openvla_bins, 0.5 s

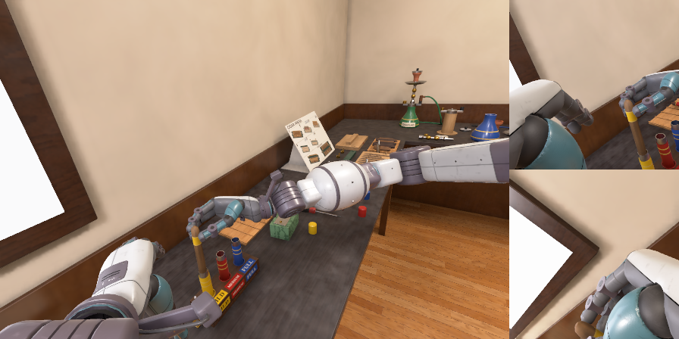R -130 148 574, -56 45 -70, -82 -15 56, 14, tips 21 41 153, 34 76 155, 9 76 154. L -149 200 402, 10 62 78, 52 63 -57, 119, tips 22 14 152, 30 -130 154, 6 -130 154. Base. Camera 592, -10 -91 -40

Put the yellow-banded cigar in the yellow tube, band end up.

127 141 132 132 130 123 1 128 128 128 128 128 128 128 128 128 128 128 128 128 128 128 255 128 128 128 128 128 128 128 128 128 128 128 128
